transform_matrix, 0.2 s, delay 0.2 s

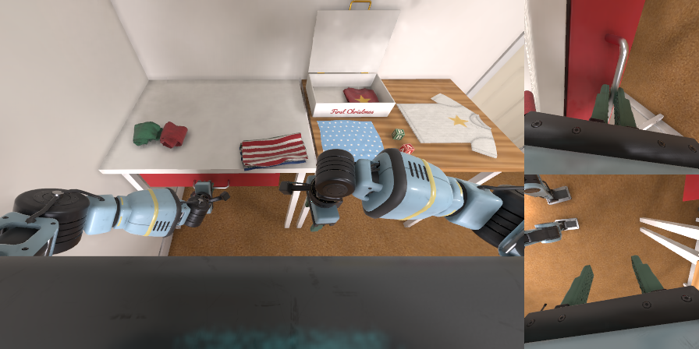R 370 -136 220, 3 0 -100, 100 7 3, 60. L 572 207 37, 80 0 -61, -61 0 -80, 10. Base. Head 0 55. Camera 147 0 737, 57 0 -82, 0 -100 0
right matrix: -0.074 0.997 0.030 0.370 0.997 0.074 -0.001 -0.136 -0.003 0.030 -1.000 0.220; gripper: 0.060
left matrix: 0.003 -0.607 0.795 0.572 -1.000 -0.002 0.002 0.207 0.000 -0.795 -0.607 0.037; gripper: 0.010
base: 0.000 0.000 0.000
head: 0.000 0.959

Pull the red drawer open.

right matrix: -0.074 0.997 0.032 0.368 0.997 0.074 -0.001 -0.136 -0.004 0.032 -0.999 0.221
left matrix: -0.008 -0.612 0.790 0.530 -1.000 0.012 -0.001 0.206 -0.009 -0.790 -0.612 0.036; gripper: 0.000
head: 0.000 0.957
